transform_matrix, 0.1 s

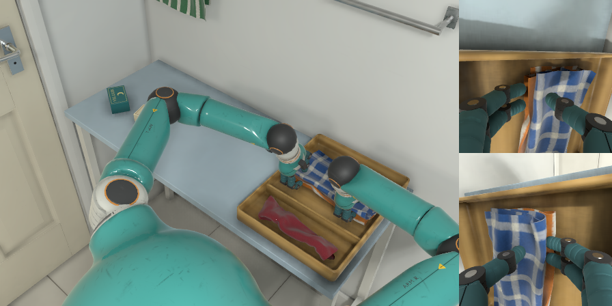R 605 -52 39, 47 -1 -88, -88 0 -47, 24, tips 0 -21 145, 12 20 146, -12 20 146. L 605 117 40, 48 -1 -88, 88 0 48, 24, tips 0 21 145, 12 -20 147, -12 -20 147. Base. Camera -214 -327 966, 56 48 -68, 66 -75 1
right matrix: -0.006 -0.880 0.474 0.605 -1.000 0.002 -0.008 -0.052 0.006 -0.474 -0.880 0.039; gripper: 0.024; thumb: 0.000 -0.021 0.145; index: 0.012 0.020 0.146; middle: -0.012 0.020 0.146
left matrix: 0.002 0.876 0.482 0.605 1.000 0.001 -0.007 0.117 -0.007 0.482 -0.876 0.040; gripper: 0.024; thumb: 0.000 0.021 0.145; index: 0.012 -0.020 0.147; middle: -0.012 -0.020 0.147
base: 0.000 0.000 0.000

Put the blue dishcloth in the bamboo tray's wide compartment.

right matrix: -0.005 -0.904 0.427 0.602 -1.000 0.000 -0.012 -0.051 0.011 -0.427 -0.904 0.042; gripper: 0.026; index: 0.012 0.021 0.147; middle: -0.012 0.023 0.147
left matrix: 0.002 0.902 0.433 0.602 1.000 -0.001 -0.003 0.117 -0.002 0.433 -0.902 0.043; thumb: 0.000 0.021 0.146; index: 0.012 -0.019 0.146; middle: -0.012 -0.019 0.147
